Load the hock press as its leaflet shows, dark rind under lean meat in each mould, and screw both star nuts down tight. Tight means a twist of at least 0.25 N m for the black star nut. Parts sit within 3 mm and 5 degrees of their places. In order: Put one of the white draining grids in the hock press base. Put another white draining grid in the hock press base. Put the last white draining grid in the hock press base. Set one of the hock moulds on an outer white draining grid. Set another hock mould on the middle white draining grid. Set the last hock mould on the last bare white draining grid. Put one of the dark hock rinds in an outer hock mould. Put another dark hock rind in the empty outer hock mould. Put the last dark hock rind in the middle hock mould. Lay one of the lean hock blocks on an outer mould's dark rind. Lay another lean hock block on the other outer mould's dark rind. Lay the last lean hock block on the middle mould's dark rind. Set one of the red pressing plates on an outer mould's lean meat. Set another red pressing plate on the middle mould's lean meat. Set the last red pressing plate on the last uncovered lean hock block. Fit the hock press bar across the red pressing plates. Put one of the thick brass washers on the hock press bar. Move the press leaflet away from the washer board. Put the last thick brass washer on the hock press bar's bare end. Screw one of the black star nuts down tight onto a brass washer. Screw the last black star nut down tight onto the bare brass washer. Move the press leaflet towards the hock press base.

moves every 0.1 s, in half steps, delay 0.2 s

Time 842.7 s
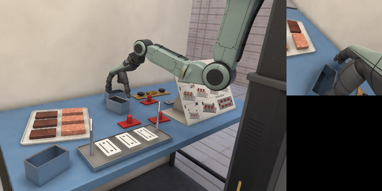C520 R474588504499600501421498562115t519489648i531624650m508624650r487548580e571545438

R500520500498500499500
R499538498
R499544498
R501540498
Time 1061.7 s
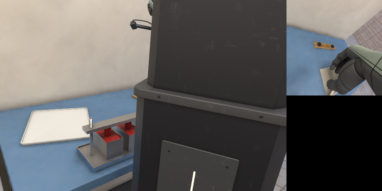C520 R519547481511599499509500600030t519532649i531581650m508581650r487549580e547545397

R527482594496470490500
R537482589498470488500
R549482583498472488500
R557482577498472490500
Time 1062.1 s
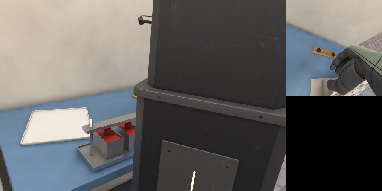C520 R525543502520598498488505599030t519532649i531581650m508581650r487549580e543541416

R565482569500472490500
R573482563500472488500
R579484555500472488500
R583484549500474490500
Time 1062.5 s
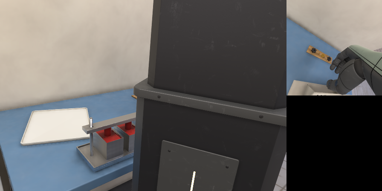C520 R539539519528596501467509594030t519532649i531581650m508581650r487549580e547536430

R587486545500476490500
R589492541502476490500
R585502537502478490500
R576512531502480492500
